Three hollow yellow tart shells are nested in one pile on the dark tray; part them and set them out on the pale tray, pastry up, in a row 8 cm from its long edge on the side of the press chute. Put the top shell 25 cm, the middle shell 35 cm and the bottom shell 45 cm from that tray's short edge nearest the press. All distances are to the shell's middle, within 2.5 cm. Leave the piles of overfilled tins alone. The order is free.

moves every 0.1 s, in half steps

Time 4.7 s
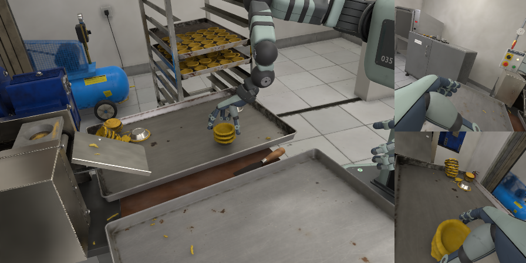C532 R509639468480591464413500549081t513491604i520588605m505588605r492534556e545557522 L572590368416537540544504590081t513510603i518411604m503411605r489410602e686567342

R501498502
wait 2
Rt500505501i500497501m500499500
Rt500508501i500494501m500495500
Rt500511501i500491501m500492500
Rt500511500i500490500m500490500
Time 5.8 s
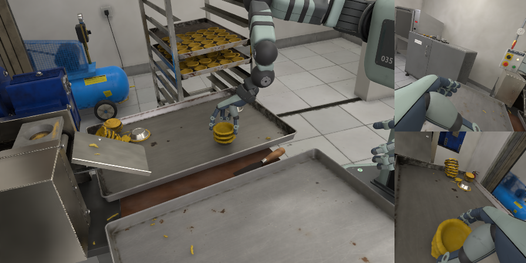C532 R509639468480591464413500549063t513502605i520579606m505575606r492534555e545557522 L572590368416537540544504590081t513510603i518411604m503411605r489410602e686567342

Rt500510500r500500497
Rt500506500m500499500
Rt501505500i500495500m500497499r500500498
Rr500500498
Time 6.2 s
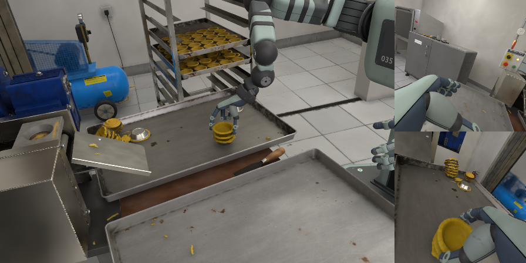C532 R509639468480591464413500549060t513504605i520579605m505576605r492534552e545557522 L572590368416537540544504590081t513510603i518411604m503411605r489410602e686567342

Rt501505500i499495500r500500498
R501494502t500506500r500500498
R501482502
R503470501
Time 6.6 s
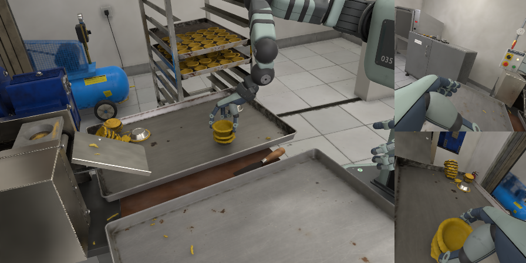C532 R509638468480591464413500549060t513504605i520578605m505575605r492534550e546556522 L572590368416537540544504590081t513510603i518411604m503411605r489410602e686567342

R503468501t501506500r500501499e507474497
R501470502e508468494
R500482500
hold
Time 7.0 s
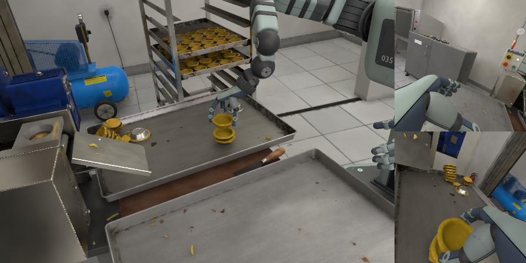C532 R509632468480591464413500549060t513504604i520578605m505575605r492535549e547550522 L572590368416537540544504590081t513510603i518411604m503411605r489410602e686567342

hold
hold
R500488491
R497480475500498500500
R493484448500494500500
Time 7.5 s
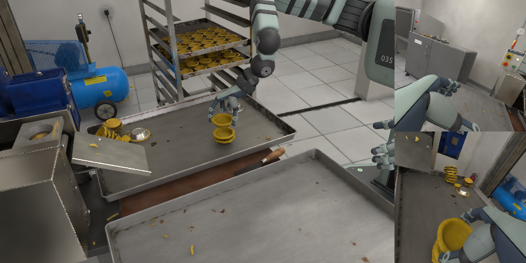C532 R509630465480591464413500549060t513504604i520578605m505575605r492535549e547549520 L572590368416537540544504590081t513510603i518411604m503411605r489410602e686567342

R488492424500490500500
R484498408498486501500
R484502399498484501500
R483504397498484501500
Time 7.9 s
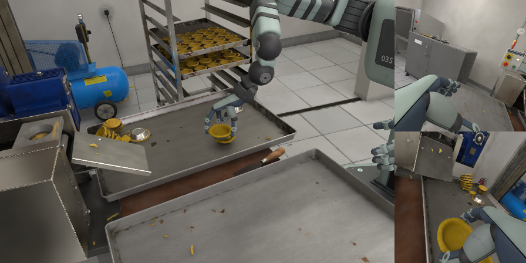C532 R505630446484591462408500540060t513504604i520578605m505575605r492535549e546549505 L572590368416537540544504590081t513510603i518411604m503411605r489410602e686567342

R483504395496482502500
R483504397496480502500
R483502395496480502500
R482502398498480501500
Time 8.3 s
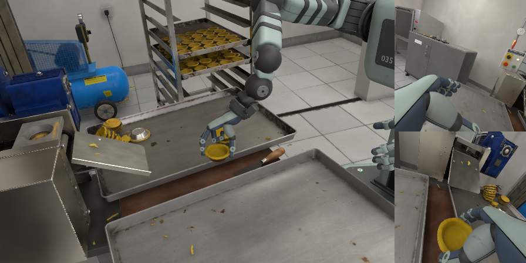C532 R502631422489590459404500527060t513504604i520578605m505575605r492535549e547553490 L572590368416537540544504590081t513510603i518411604m503411605r489410602e686567342

R483504397498482501500
R483504397496484502500
R483510400496484502500
R484530412498486501500t499506500r500501499
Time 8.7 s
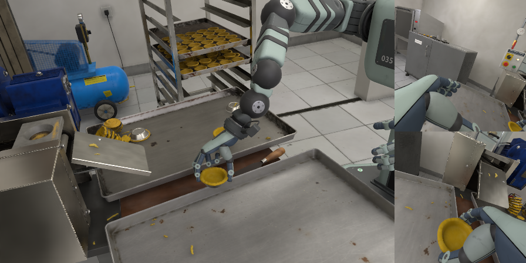C532 R498633399494590457401500514060t513504604i520578605m505575605r492535549e552560473 L572590368416537540544504590081t513510603i518411604m503411605r489410602e686567342

R486552429498488501500
R492558460
R497552488498498501500
R500538500
